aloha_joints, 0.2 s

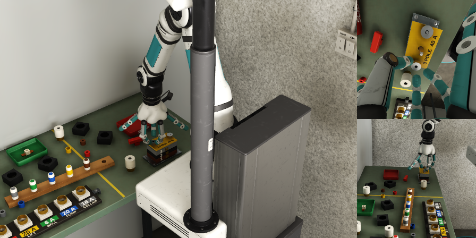R joints 13 14 135 0 31 -149, 420 -84 99, 0 0 -100, -71 70 0, 30, tips 0 -24 147, 112 -36 130, 13 18 146, -13 19 146, -112 -36 130. Torso joints 724. Base. Camera -748 928 1250, 59 -57 -57, -70 -71 -1
[0.233, 0.240, 2.348, 0.001, 0.548, -2.599, 0.19, 0.000, -0.024, 0.147, 0.112, -0.036, 0.130, 0.013, 0.018, 0.146, -0.013, 0.019, 0.146, -0.112, -0.036, 0.130, 0.724, 0.000, 0.000, 0.000]

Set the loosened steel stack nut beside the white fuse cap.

[0.233, 0.252, 2.348, 0.001, 0.536, -2.601, 0.19, 0.000, -0.023, 0.147, 0.113, -0.037, 0.129, 0.013, 0.019, 0.147, -0.013, 0.019, 0.146, -0.113, -0.037, 0.128, 0.724, 0.000, 0.000, 0.000]
